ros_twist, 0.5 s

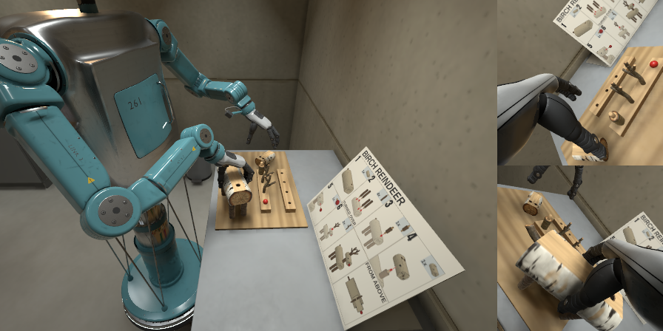R 370 19 943, -1 1 -100, 85 53 -1, 71, tips 16 3 126, 24 89 126, 6 89 125. L 420 260 961, 4 0 -100, -100 8 -4, 96, tips 15 10 124, 24 -103 125, 6 -103 125. Base. Camera 550 -574 1460, -17 79 -59, 97 22 1

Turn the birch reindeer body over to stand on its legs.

right_twist: {linear: {x: 0.001, y: 0.001, z: -0.018}, angular: {x: -0.01, y: -0.03, z: 0.02}}
right_gripper: {position: 0.057}
right_thumb: {thumb_x: -0.003, thumb_y: 0.001, thumb_z: 0.000}
right_index: {index_x: 0.000, index_y: 0.000, index_z: 0.000}
right_middle: {middle_x: 0.000, middle_y: 0.000, middle_z: 0.000}
left_twist: {linear: {x: 0.000, y: 0.000, z: 0.000}, angular: {x: 0.00, y: 0.00, z: 0.00}}
left_gripper: {position: 0.096}
left_thumb: {thumb_x: 0.000, thumb_y: 0.000, thumb_z: 0.000}
left_index: {index_x: 0.000, index_y: 0.000, index_z: 0.000}
left_middle: {middle_x: 0.000, middle_y: 0.000, middle_z: 0.000}
cmd_vel: {linear: {x: 0.000, y: 0.000}, angular: {z: 0.000}}
